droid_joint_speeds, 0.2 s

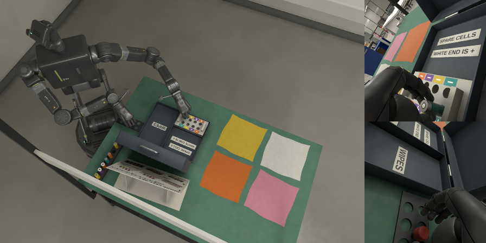R joints 60 -17 -93 85 24 -84 75, 319 256 843, 0 0 -100, 89 46 -1, 45, tips 15 17 124, 21 77 125, 4 77 126, -12 77 122, -27 79 109. L joints -14 56 25 97 48 -56 -1, 406 602 876, 9 20 -98, -98 -14 -11, 13, tips 14 -32 124, 24 -59 126, 6 -61 125, -10 -43 56, -22 -42 51. Torso joints 311. Base. Camera 1252 339 2564, -43 12 -90, 30 95 -1

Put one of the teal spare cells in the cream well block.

[0.00, 0.00, 0.00, 0.00, 0.00, 0.00, 0.00, 0.53, 0.000, 0.000, 0.000, 0.000, 0.000, 0.000, 0.000, 0.000, 0.000, 0.000, 0.000, 0.000, 0.000, 0.000, 0.000, -0.01, -0.01, 0.01, 0.01, -0.01, 0.00, 0.00, 1.00, -0.012, 0.055, 0.020, 0.010, -0.034, 0.012, -0.003, -0.017, 0.005, 0.000, 0.000, 0.000, 0.000, 0.000, 0.000, 0.000, 0.000, 0.000, 0.00]
